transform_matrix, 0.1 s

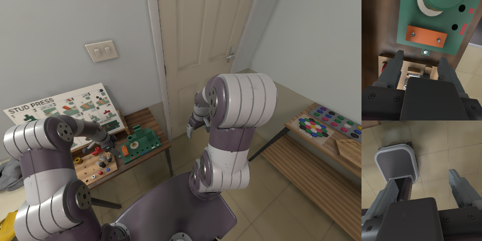R 275 -309 195, 0 0 -100, 0 -100 0, 94. L 492 125 62, 0 -9 -100, -100 -4 0, 64. Base. Camera 7 -41 734, 54 -33 -77, -52 -86 0
right matrix: 1.000 0.000 -0.002 0.275 0.000 -1.000 0.002 -0.309 -0.002 -0.002 -1.000 0.195; gripper: 0.094
left matrix: 0.044 -0.999 0.003 0.492 -0.995 -0.044 -0.087 0.125 0.087 0.001 -0.996 0.062; gripper: 0.064
base: 0.000 0.000 0.000

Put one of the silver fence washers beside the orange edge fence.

right matrix: 1.000 0.000 -0.001 0.276 0.000 -1.000 0.001 -0.309 -0.001 -0.001 -1.000 0.195
left matrix: 0.098 -0.995 -0.001 0.497 -0.994 -0.098 -0.045 0.180 0.045 0.005 -0.999 0.073; gripper: 0.046
